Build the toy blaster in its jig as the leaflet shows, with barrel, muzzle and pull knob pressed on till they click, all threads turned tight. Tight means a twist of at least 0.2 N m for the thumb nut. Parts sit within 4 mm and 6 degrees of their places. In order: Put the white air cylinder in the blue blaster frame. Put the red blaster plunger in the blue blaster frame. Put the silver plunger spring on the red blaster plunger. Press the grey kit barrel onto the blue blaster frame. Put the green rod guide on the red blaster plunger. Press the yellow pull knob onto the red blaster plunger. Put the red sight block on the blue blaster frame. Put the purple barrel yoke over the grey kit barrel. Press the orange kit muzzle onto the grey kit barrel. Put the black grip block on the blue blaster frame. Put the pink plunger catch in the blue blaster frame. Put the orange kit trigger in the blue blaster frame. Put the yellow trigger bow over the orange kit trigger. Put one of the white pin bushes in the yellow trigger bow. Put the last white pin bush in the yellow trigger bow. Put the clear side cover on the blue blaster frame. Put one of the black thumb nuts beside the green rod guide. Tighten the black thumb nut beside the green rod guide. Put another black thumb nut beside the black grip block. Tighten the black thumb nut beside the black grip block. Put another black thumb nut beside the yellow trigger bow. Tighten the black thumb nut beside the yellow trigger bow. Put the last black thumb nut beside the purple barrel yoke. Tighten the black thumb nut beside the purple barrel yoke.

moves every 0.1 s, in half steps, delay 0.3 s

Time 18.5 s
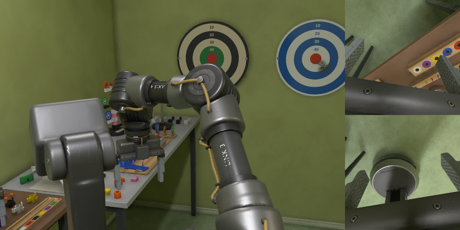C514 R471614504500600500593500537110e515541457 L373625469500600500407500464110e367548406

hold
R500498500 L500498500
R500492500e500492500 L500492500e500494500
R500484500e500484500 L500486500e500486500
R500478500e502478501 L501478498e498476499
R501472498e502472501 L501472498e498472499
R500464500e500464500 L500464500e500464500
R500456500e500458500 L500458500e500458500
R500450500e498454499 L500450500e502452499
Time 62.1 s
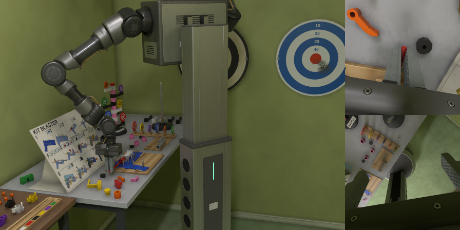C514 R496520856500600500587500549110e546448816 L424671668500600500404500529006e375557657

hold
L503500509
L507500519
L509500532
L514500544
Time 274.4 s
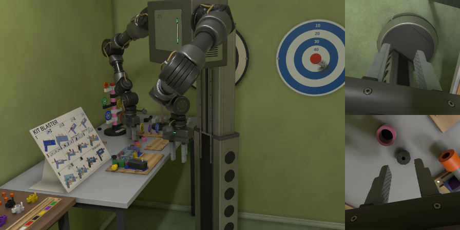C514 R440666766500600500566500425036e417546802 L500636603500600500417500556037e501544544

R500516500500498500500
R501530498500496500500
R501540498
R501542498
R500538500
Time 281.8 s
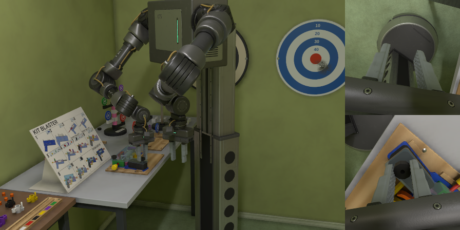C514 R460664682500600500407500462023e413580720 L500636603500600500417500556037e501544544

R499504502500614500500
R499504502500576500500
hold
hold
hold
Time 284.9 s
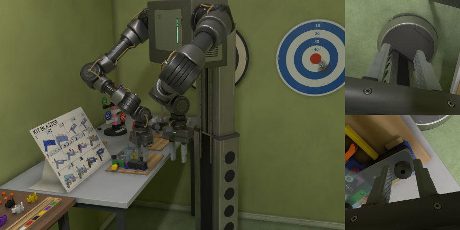C514 R460664682499600500585500447033e407569704 L500636603500600500417500556037e501544544

R499500502500380500500e499500504
R500500500500378500500e500500500
R501500498502378501500e499498498
R501500498502382501500e499498496
R500498500500380500500e498498499
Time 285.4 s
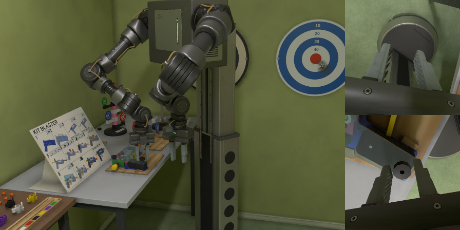C514 R460664682499600500593501537033e407569704 L500636603500600500417500556037e501544544

R499500502501382498500
R499500502501404498483
R501500498500450500500
hold
hold
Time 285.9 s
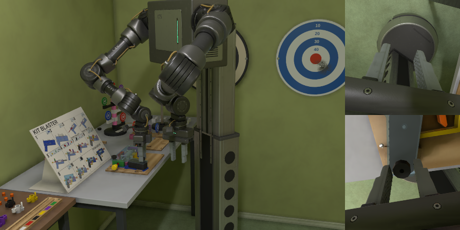C514 R460664682500600500503500600033e406566701 L500636603500600500417500556037e501544544

hold
hold
R500500500500524500490
R500500500500568500500
R500500500500602500500
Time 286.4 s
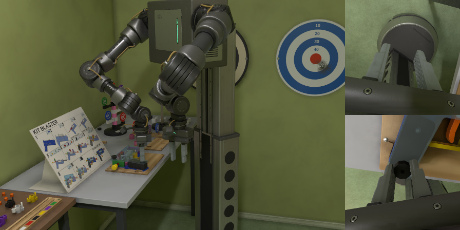C514 R460664682500600500491500600023e406566700 L500636603500600500417500556037e501544544

R500500500500614500500
R501500502500618500500
R502500501500618500500
R500500500500618500500
R500500500498618499500
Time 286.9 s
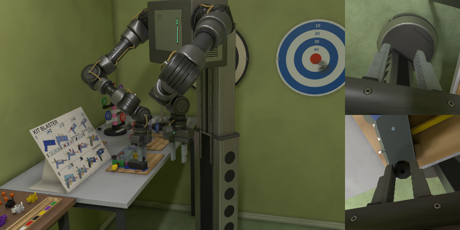C514 R460664682500600500566500575023e408572709 L500636603500600500417500556037e501544544

R500500500498616499500
R500500500500616500500
R500500500500616500500e513516519
R500500500499618502500e507508512
R500500500500616500500e501500502
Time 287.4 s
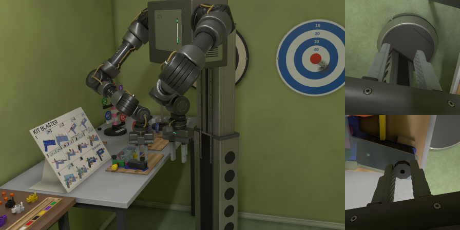C514 R460664682500600500598500481023e412579718 L500636603500600500417500556037e501544544

R500500500500616500500e500500500
R499500502499616502500e500502500
R499500502499618502500e499500498
R499500502500616500500e502502501
R499500502500616500500e500500500
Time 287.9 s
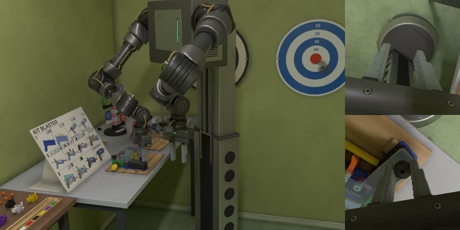C514 R460664682500600500543500410023e413580720 L500636603500600500417500556037e501544544

R499500502499618502500e500500500
R499500502500618500500e500500500
R500500500500616500500e499498498
R500500500499616502500e501502502
R499500502499616502500e500500500
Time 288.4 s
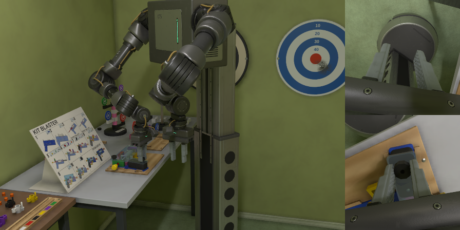C514 R460664682500600500444500417023e413580720 L500636603500600500417500556037e501544544

R499500502500618500500e499500502
R500500500499616502500e499502502
R500500500499618502500
R500500500499594502510e512514516
R499500502499552502500
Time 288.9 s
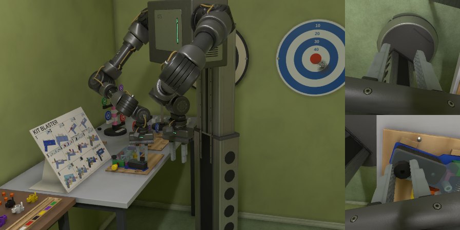C514 R460664682500600500401500515023e413580720 L500636603500600500417500556037e501544544

hold
hold
R501500498
hold
hold
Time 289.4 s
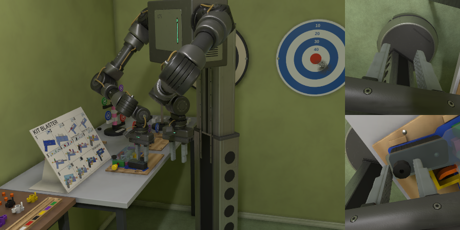C514 R460664682499600500417499555033e415582722 L500636603500600500417500556037e501544544

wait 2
R500500500500454500500
R500500500500406500500
R498498499500382500500e473472471
R498498499500378500500
R500500500500376500500
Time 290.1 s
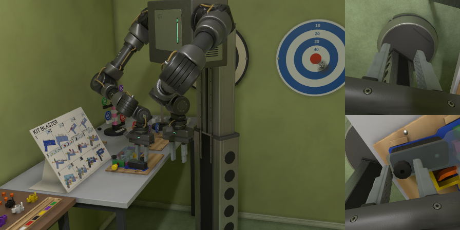C514 R460664682499600500407499537033e413580720 L500636603500600500417500556037e501544544

R502500501501376498500e479472464
R500500500501378498500
R498498499500380500500e484468457
R500498500500378500500
R500498500500378500500e492478470
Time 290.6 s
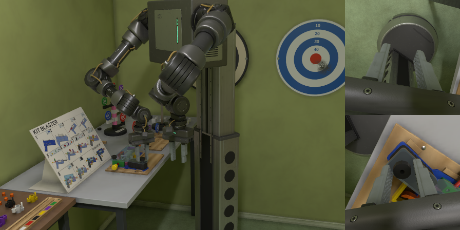C514 R460664682500600499417499444033e409575714 L500636603500600500417500556037e501544544

R500500500500380500500
R502500501500378500500e500494492
R500498500500378500500e500500500
R501500502500380500500e499502502
R500500500498378501500e499500502
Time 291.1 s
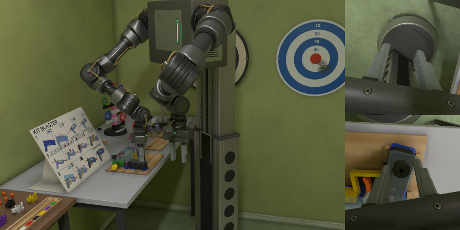C514 R460664682501600500508500400033e406568705 L500636603500600500417500556037e501544544

R500500500498378499500e501502504
R500500500500378500500e501498498
R500498500500380500500e501498496
R500498500499378502500e501500496
R499500502500378500500e501500498
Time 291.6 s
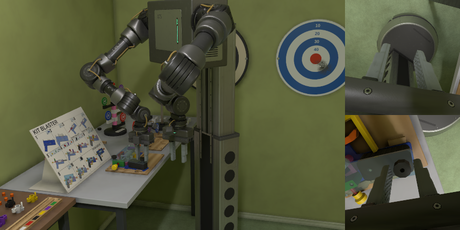C514 R460664682501600500592499461033e406568705 L500636603500600500417500556037e501544544

R500500500500378500500e499502502
R500500500500376500500e501502504
R502500501500378500500e499500502
R500498500498378499500e498498499
R500498500498378499500
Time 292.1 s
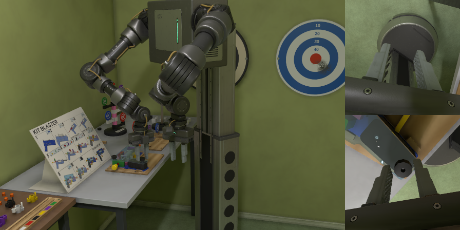C514 R460664682500600500579500561033e406568704 L500636603500600500417500556037e501544544

R500500500500386500483
R501500498500426500500
hold
hold
R499500502500508500500
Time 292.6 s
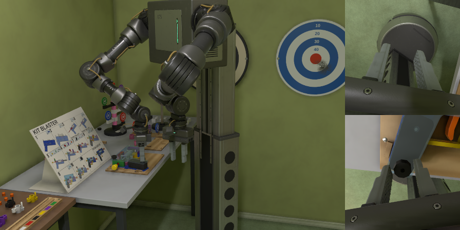C514 R460663682500600500485500599033e406566701 L500636603500600500417500556037e501544544

R499500502500548500500
R500500500500592500490
R500500500500616500500
R500500500500620500500
R500500500500620500500
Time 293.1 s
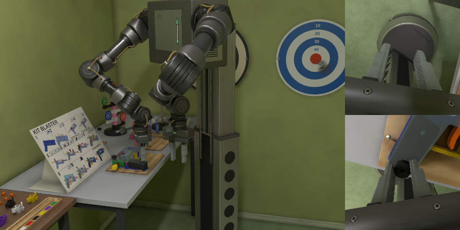C514 R460664682500600500494500600023e406567703 L500636603500600500417500556037e501544544

R500500500500620500500
R500500500500620500500
R500500500500622500500
R500500500500624500500
R500500500498622499500
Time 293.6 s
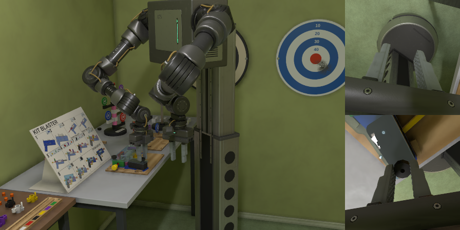C514 R460664682500600500577500563023e408573711 L500636603500600500417500556037e501544544

R500500500498620499500e510512522
R500500500500622500500e505506512
R500500500501622498500e501500502
R500500500501622498500e497496497
R500500500501622498500e498500499
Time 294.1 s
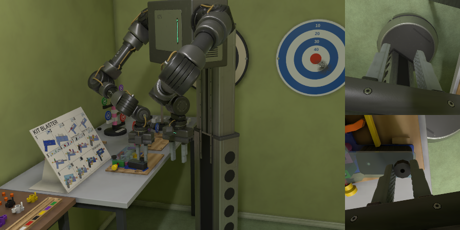C514 R460664682500600500588500452023e413580720 L500636603500600500417500556037e501544544

R500500500500622500500e499500502
R500500500500620500500e499500502
R500500500500622500500e501500504
R500500500500620500500e499500502
R500500500500622500500e499500502
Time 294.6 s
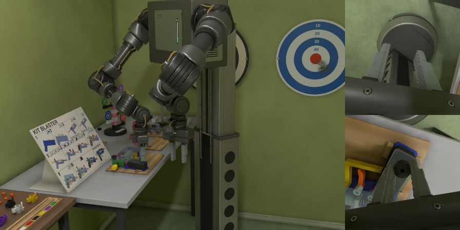C514 R460664682500600500500500400023e412580720 L500636603500600500417500556037e501544544

R500500500500622500500e498500499
R500500500500620500500e498500499
R500500500500622500500e501502504
R500500500500622500500e499500502
R500500500500622500500e504506507
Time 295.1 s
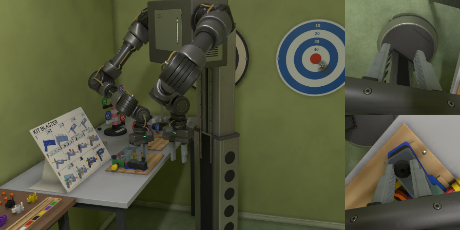C514 R460664682500600500418500443023e413580720 L500636603500600500417500556037e501544544

R502500501500614500510
R502500501500576500500
R500500500500530500500
hold
R500500500
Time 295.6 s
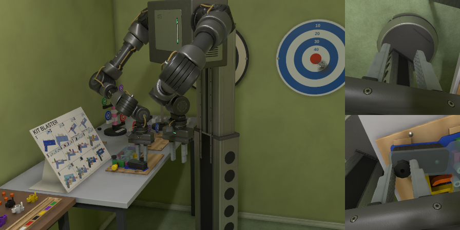C514 R460664682500600500414500551032e415582722 L500636603500600500417500556037e501544544

hold
hold
hold
hold
R500500500500454500500e487488488
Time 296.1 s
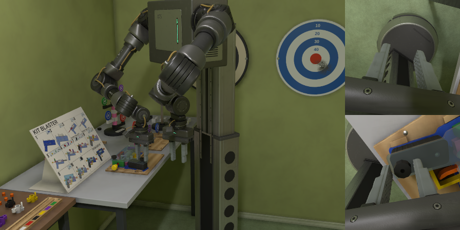C514 R460664682500600500417500556033e415582723 L500636603500600500417500556037e501544544

R500500500500406500500
R500500500500382500500
R502500501500378500500e479474466
R500500500500378500500
R500498500500380500500
R501500502500380500500e484472464
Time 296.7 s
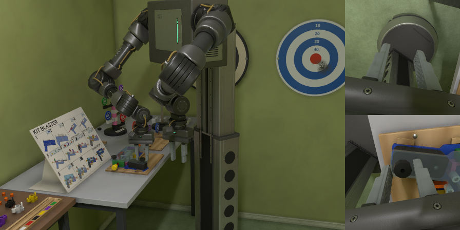C514 R460664682500600500400500496033e411578717 L500636603500600500417500556037e501544544

R501500502500378500500
R500500500500380500500
R500498500500380500500
R500498500500380500500e494482477
R500500500500378500500e497496495
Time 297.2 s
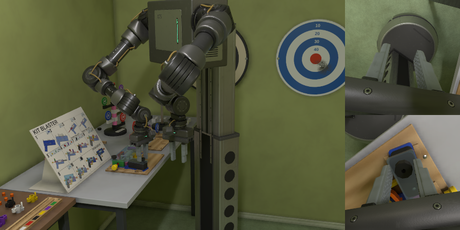C514 R460664682500600500447500415033e408572709 L500636603500600500417500556037e501544544

R500500500500380500500e499498498
R499500502500378500500e499498498
R498500499500378500500e499498502
R500500500500378500500e499500502
R500500500500380500500e498500499
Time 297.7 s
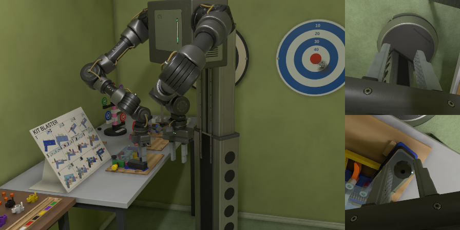C514 R460664682500600500558500418033e406568704 L500636603500600500417500556037e501544544

R500500500500378500500e499502504
R500500500500380500500e501502504
R500500500498378499500e498498499
R500500500498378499500e499498498
R500500500500378500500e499498498
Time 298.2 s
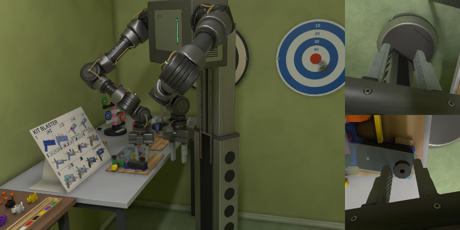C514 R460664682500600500599500512033e407569705 L500636603500600500417500556037e501544544

R500500500500378500500e501498498
R500500500500378500500e501502502
R500498500500378500500
R501500502500386500483
R500500500500426500500
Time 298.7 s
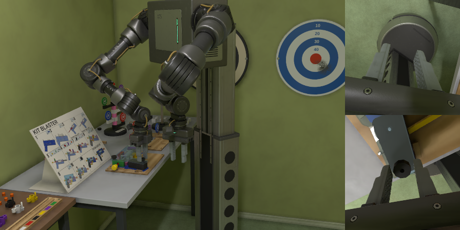C514 R460664682500600500537500593033e406568704 L500636603500600500417500556037e501544544

R500500500500470500500
hold
R500500500500508500500
R500500500500548500500
R500500500500592500490
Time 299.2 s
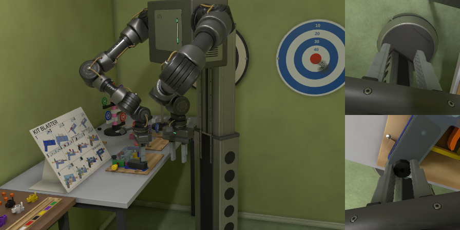C514 R460664682500600500473500596023e406565700 L500636603500600500417500556037e501544544

R500500500500618500500
R500500500500622500500
R499500502500620500500
R499500502500620500500
R500500500500620500500
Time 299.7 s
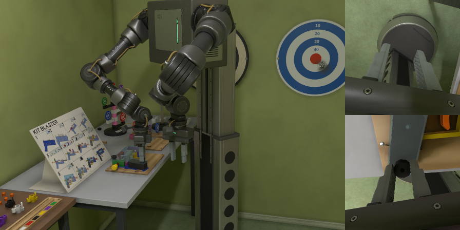C514 R460664682500600500526500597023e407569706 L500636603500600500417500556037e501544544

R500500500500622500500
R500500500500622500500
R500500500500622500500
R500500500500620500500e510514522
R500500500500622500500e505506510
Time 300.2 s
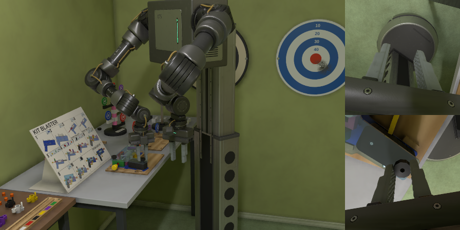C514 R460664682500600500599500513023e411578718 L500636603500600500417500556037e501544544

R502500501500622500500e501502502
R502500501500622500500e497498497
R502500501500620500500e500500500
R500500500500620500500e500500500
R500500500500622500500e501502502
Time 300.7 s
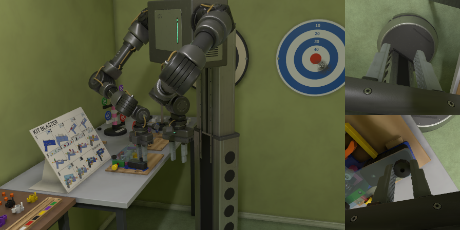C514 R460664682500600500567500426023e413580721 L500636603500600500417500556037e501544544

R500500500500622500500e501502502
R500500500500622500500e499498498
R501500498500622500500e500500500
R501500498500622500500e500502500
R500500500500622500500e499502502
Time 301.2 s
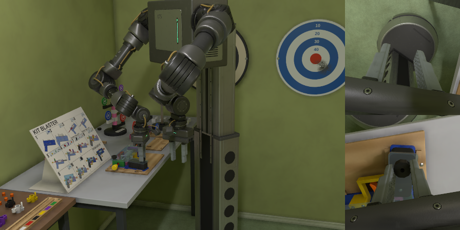C514 R460664682500600500458500409023e413580721 L500636603500600500417500556037e501544544

R500500500500620500500e501502504
R500500500500620500500e499500502
R500500500500620500500e503506509
R500500500500614500510
R500500500500574500500
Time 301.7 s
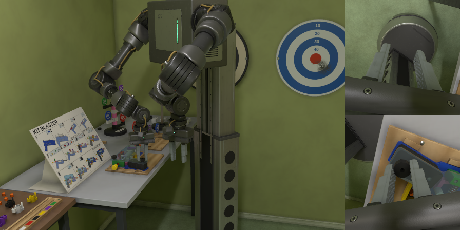C514 R460664682500600500401500484023e413581721 L500636603500600500417500556037e501544544

R500500500498532499500
R500500500500508500500
hold
hold
hold
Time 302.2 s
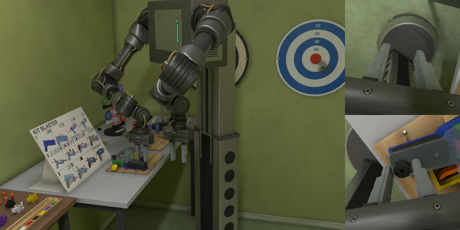C514 R460664682500600500417500556033e415583724 L500636603500600500417500556037e501544544

hold
hold
R502500501498452499500e487488488
R502500501498404499500
R500500500500380500500
R498500499500378500500e479472466
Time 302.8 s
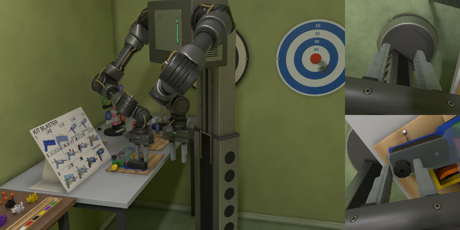C514 R460664682500600500417500555033e415582723 L500636603500600500417500556037e501544544

R498498499500378500500
R500498500500380500500
R502500501500378500500e483472459
R500500500500380500500
R500498500500380500500
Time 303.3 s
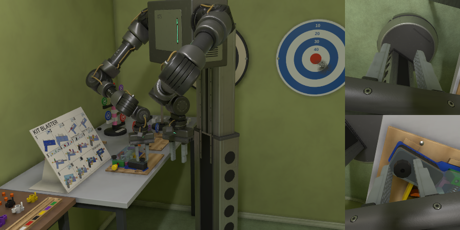C514 R460664682500600499410500455033e409576715 L500636603500600500417500556037e501544544

R500498500500380500500e489470461
R500500500500378500500e494482477
R499500502500378500500
R501500502498380499500e497496495
R500498500498378499500e499502504
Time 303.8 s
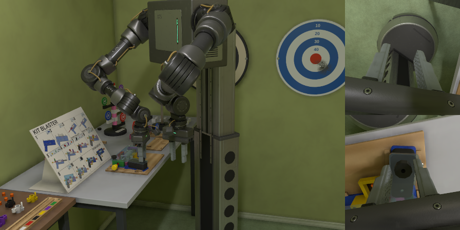C514 R460664682500600500497500400033e407569705 L500636603500600500417500556037e501544544

R500500500500380500500e501506509
R500500500499380502500e501498498
R500500500498378501500e500500500
R500500500498378499500e499502504
R500500500500378500500e499500502
